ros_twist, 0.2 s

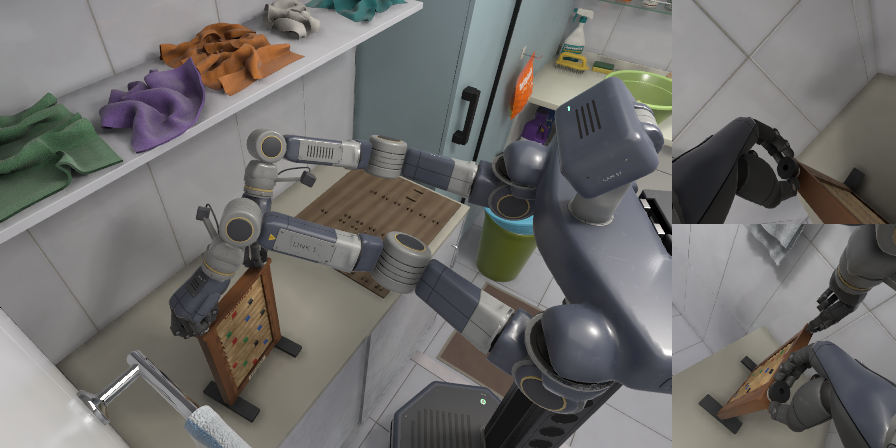R 622 -25 1140, 0 0 -100, 19 98 0, 24, tips 15 27 125, 24 66 126, 6 67 125, -10 40 66, -21 39 59. L 690 154 1140, 0 0 -100, -69 -73 0, 24, tips 15 -27 125, 24 -66 126, 6 -66 126, -10 -40 66, -22 -39 60. Base. Camera 377 571 1852, 9 -70 -70, -99 -14 0

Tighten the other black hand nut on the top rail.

right_twist: {linear: {x: 0.000, y: 0.000, z: 0.000}, angular: {x: 0.00, y: 0.00, z: 0.00}}
right_gripper: {position: 0.007}
right_thumb: {thumb_x: 0.003, thumb_y: 0.037, thumb_z: -0.011}
right_index: {index_x: -0.002, index_y: -0.011, index_z: -0.004}
right_middle: {middle_x: 0.000, middle_y: -0.013, middle_z: -0.002}
right_ring: {ring_x: 0.000, ring_y: 0.000, ring_z: -0.011}
right_little: {little_x: 0.002, little_y: 0.000, little_z: -0.008}
left_twist: {linear: {x: 0.000, y: 0.000, z: 0.000}, angular: {x: 0.00, y: 0.00, z: 0.00}}
left_gripper: {position: 0.007}
left_thumb: {thumb_x: 0.005, thumb_y: -0.049, thumb_z: -0.014}
left_index: {index_x: -0.005, index_y: 0.033, index_z: -0.010}
left_middle: {middle_x: -0.003, middle_y: 0.027, middle_z: -0.008}
left_ring: {ring_x: 0.000, ring_y: 0.001, ring_z: -0.014}
left_little: {little_x: 0.002, little_y: 0.002, little_z: -0.013}
cmd_vel: {linear: {x: 0.000, y: 0.000}, angular: {z: 0.00}}
